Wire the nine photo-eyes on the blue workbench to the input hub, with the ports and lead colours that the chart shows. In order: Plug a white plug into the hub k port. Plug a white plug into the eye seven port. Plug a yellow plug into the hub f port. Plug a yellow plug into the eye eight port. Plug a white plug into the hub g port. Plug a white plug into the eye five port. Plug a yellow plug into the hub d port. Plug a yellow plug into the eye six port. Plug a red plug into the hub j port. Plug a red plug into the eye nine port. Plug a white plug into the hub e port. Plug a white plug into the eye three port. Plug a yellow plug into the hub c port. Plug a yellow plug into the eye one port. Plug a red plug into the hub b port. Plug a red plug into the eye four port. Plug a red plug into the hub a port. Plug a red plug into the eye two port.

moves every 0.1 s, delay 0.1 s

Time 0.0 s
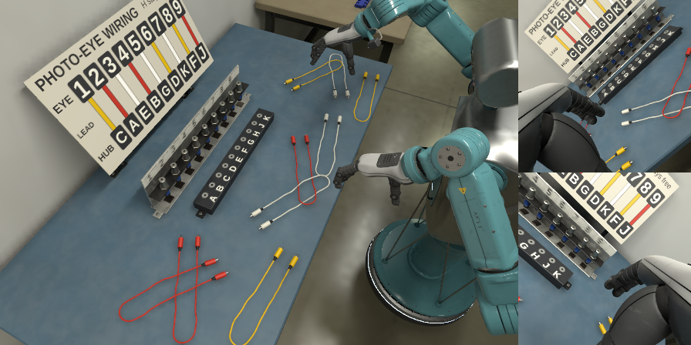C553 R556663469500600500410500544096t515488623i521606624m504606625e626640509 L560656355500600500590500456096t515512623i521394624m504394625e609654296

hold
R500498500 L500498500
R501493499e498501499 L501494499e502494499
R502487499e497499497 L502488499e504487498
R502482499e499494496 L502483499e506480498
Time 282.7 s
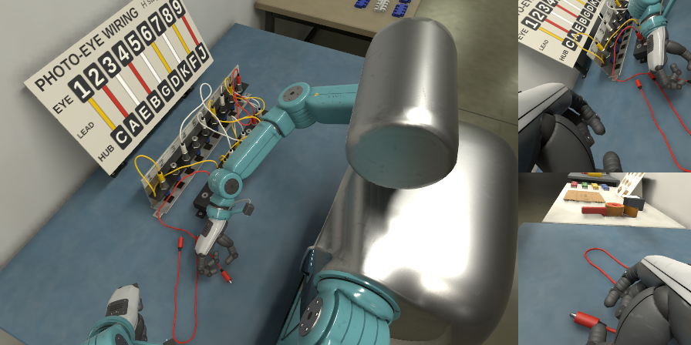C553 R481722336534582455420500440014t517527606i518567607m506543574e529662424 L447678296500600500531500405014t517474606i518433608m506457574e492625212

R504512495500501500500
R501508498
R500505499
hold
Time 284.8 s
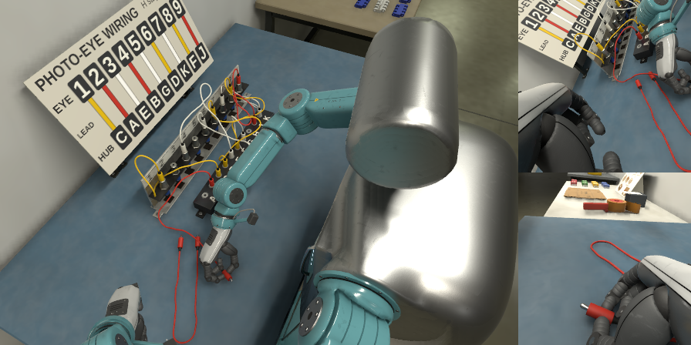C553 R482725335534582454420500440000t518535606i519557607m506543569e530664423 L447678296500600500531500405014t517474606i518433608m506457574e492625212

R500476502502499501500e494480509
R499470505507499505500m500500497
R499466510514499510500
R499464514519499514500m500500497
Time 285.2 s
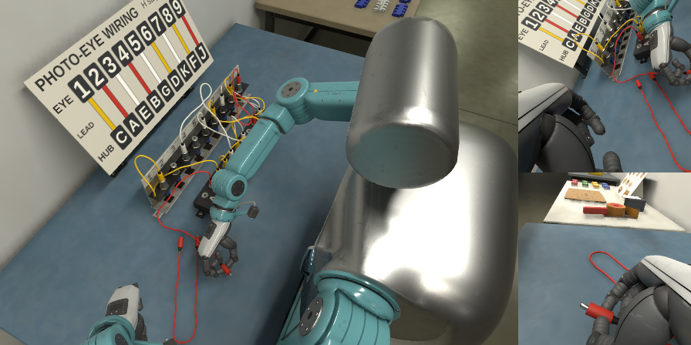C553 R481715336530587461420500440000t518535606i519557607m506543566e526651428 L447677296500600500531500405014t517474606i518433608m506457574e492625212

R499463516522498517500
R498463516523498518500
R497463516523499519500m500501499
R498465517522499519500
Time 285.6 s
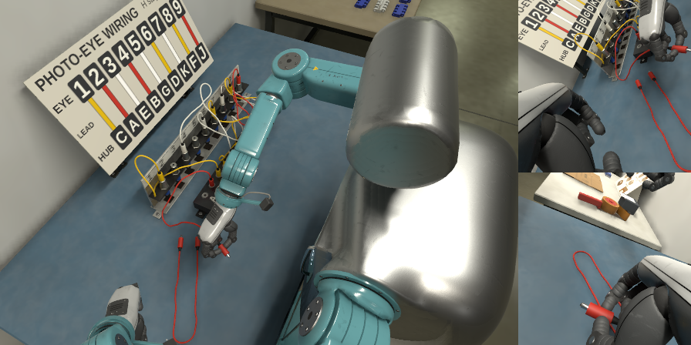C553 R480699345506600492422500438000t518535606i519557607m506543564e523635430 L447678296500600500531500405014t517474606i518433608m506457574e492625212

R498467518522498518500
R497473524521497517500
R495483532519495516500
R493493539517494515500e512484515
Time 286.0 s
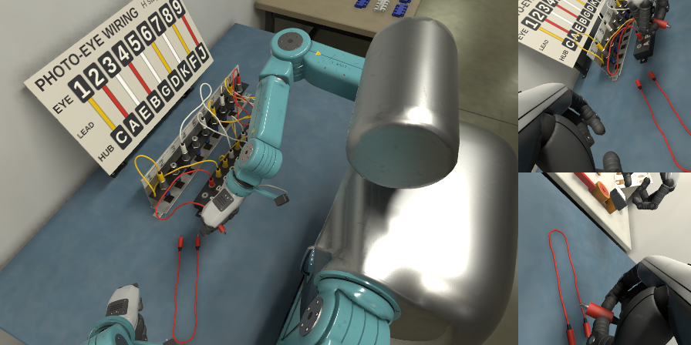C553 R477686355478595523424498435000t518535606i519557607m506544563e523624431 L447678295500600500531500405014t517474606i518433608m506457574e492625212

R492499544516494515500e517490520
R492501546514493515500e523497524
R493502546514493515500e526501526
R493503546513493515500
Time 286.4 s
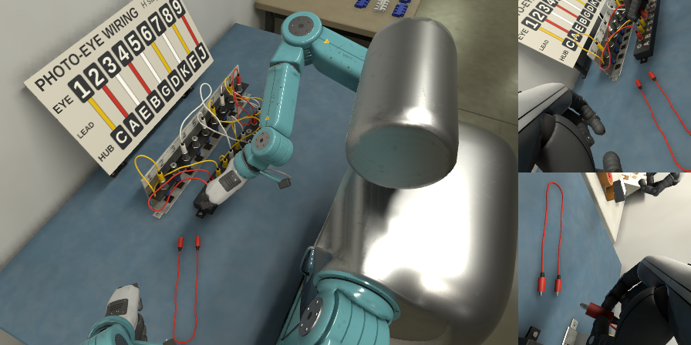C553 R473685375454580539432497427000t518535606i519557607m506544563e532621441 L447677296500600500531500405014t517474606i518433608m506457574e492625212

R492503547513493516500
R491503548512494516500
R491503547510494516500e538513523
R491504547508494512500e538509520
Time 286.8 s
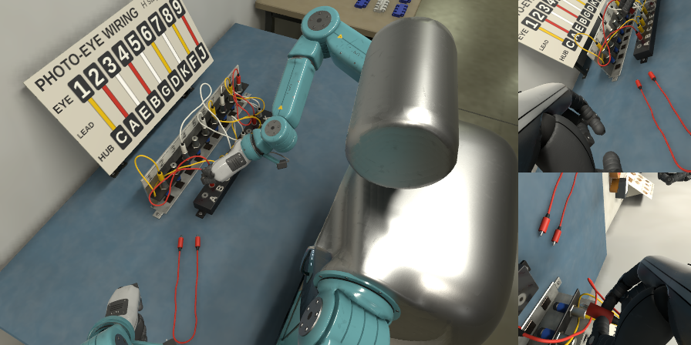C553 R469685396434558547440496420000t518535606i519557607m506544563e548626452 L447678296500600500531500405014t517474606i518433608m506457574e492625212

R491504548505494508500e537505516
R490504548502495504500
R490505546500495501500
R488505540499496500500
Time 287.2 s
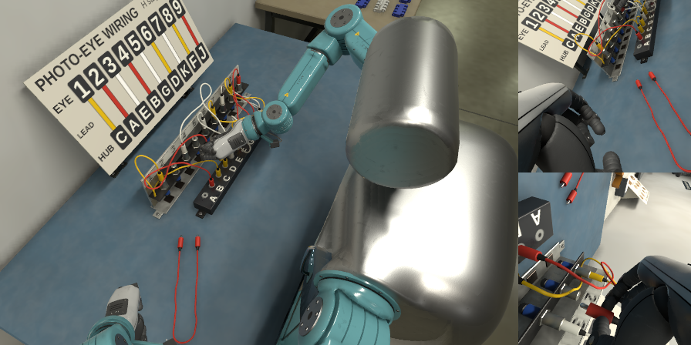C553 R464686417424548544448495415000t518535606i519557607m506544563e562628458 L447677296500600500531500405014t517474606i518433608m506457574e492625212

R485504532
R482504522500499500500
R480504515
R482503510
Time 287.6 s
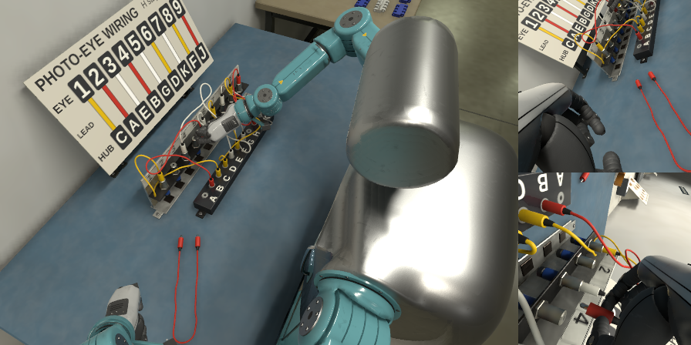C553 R457688429423549541450495413000t518535606i519557607m506544563e562631458 L447678296500600500531500405014t517474606i518433608m506457574e492625212

R487502506
R492501503
hold
hold
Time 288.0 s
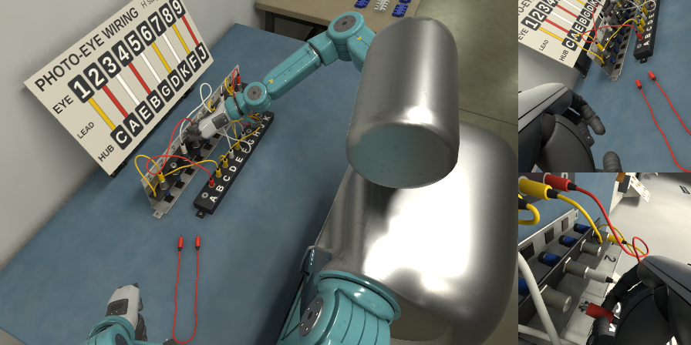C553 R452689432423549541450495413000t518535606i519557607m506544563e560633457 L447678296500600500531500405014t517474606i518433608m506457574e492625212

hold
R500502500502500502500
R500504501504500504500
R500506501504500504500
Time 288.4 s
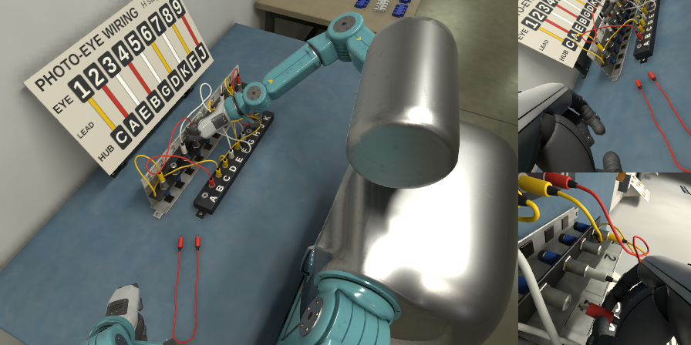C553 R452690432422546542451496413000t518535606i519557607m506544563e561635457 L447678296500600500531500405014t517474606i518433608m506457574e492625212

R500507501504500503500
R500507500502500502500t502521487i504480486m500501500
R500506500
R500505501e500501500
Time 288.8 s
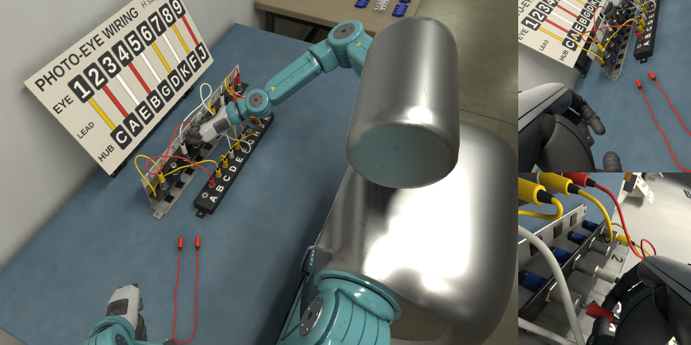C553 R452692432420541544451497413001t518535606i519557607m506545563e561639457 L447678296500600500531500405014t517474606i518433608m506457574e492625212

R500504501
hold
R501503501
hold
